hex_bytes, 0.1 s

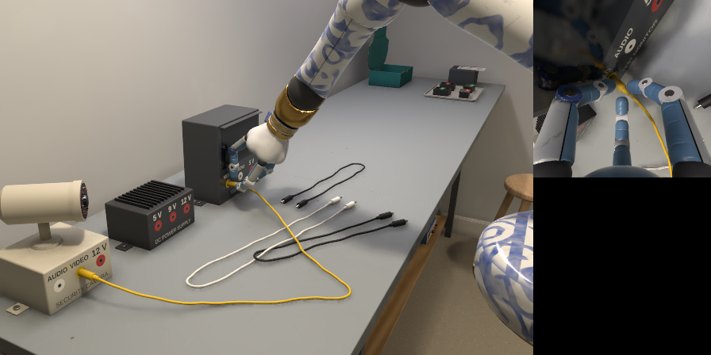R -50 401 1016, -51 82 27, 73 58 -37, 18, tips 0 -18 146, 14 8 146, -15 8 146. Base. Camera 455, 0 36 93, 100 -1 0

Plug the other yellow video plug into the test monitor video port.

800800800800800800CB580080080080080080080F8007F5800800800
